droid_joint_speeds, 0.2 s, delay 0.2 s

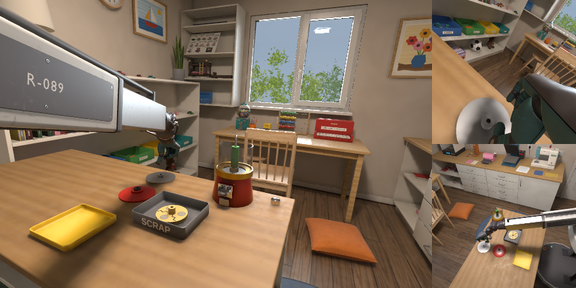R joints -13 78 262 10 -41 4, 860 233 76, -3 20 -98, 99 14 0, 21, tips 16 21 106, 17 76 105, 6 37 87, -8 31 78, -18 32 70. Torso joints 701. Base. Camera 82 -237 380, 93 28 -24, 30 -95 4

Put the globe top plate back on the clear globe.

[0.00, -0.07, 0.017, 0.01, 0.07, -0.02, 0.77, 0.000, 0.000, 0.000, 0.000, 0.000, 0.000, 0.000, 0.000, 0.000, 0.000, 0.000, 0.000, 0.000, 0.000, 0.000, 0.000, 0.000, 0.000, 0.00]
